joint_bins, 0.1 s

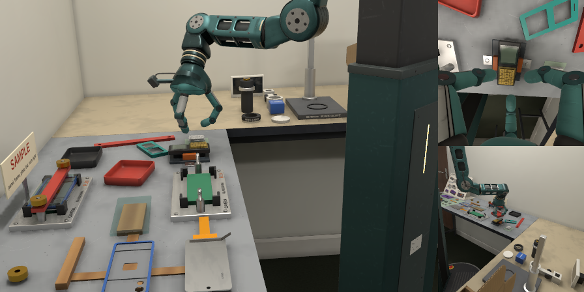R joints -20 1 90 39 -94 82, 348 169 80, 6 2 -100, 47 -88 1, 49, tips 0 -35 141, 28 16 137, -27 16 137. Torso joints 826. Base. Camera -597 905 441, 71 -62 -33, -67 -74 -4

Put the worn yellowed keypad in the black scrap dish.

130 126 128 129 129 131 62 128 125 129 128 128 128 128 128 128 128 128 128 128
